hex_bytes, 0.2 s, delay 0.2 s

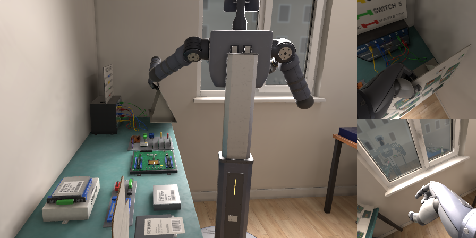R 543 139 1871, -71 58 41, 50 0 87, 26, tips 15 19 124, 15 75 125, 7 44 74, -10 40 66, -21 39 60. L -153 279 2087, 49 75 44, 85 -51 -7, 0, tips 15 -40 124, 20 -52 125, 2 -50 124, -13 -48 121, -27 -50 110. Base. Camera 577, 0 25 97, 100 -1 0

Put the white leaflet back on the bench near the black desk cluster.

800800800800800800BB88008008008008008008008008008008008008008008007B879487C800800800FFF80080080080080080080080080080481D7E9800800800800800800
